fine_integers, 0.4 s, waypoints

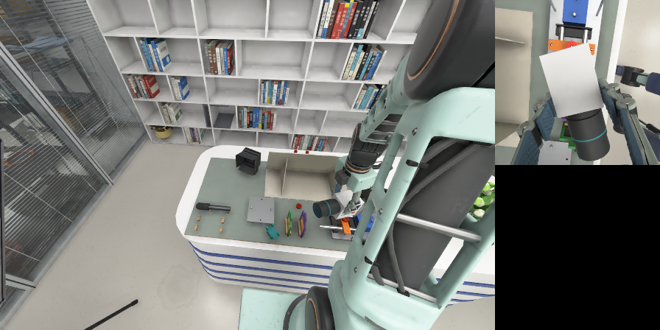R 403 -147 230, 3 -13 -99, -93 -37 2, 59. Base. Camera 1 143 787, 69 7 -72, 11 -99 0
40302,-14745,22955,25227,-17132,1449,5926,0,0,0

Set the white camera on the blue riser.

42352,-26074,20997,23019,-19689,1670,4726,-5,-14,0
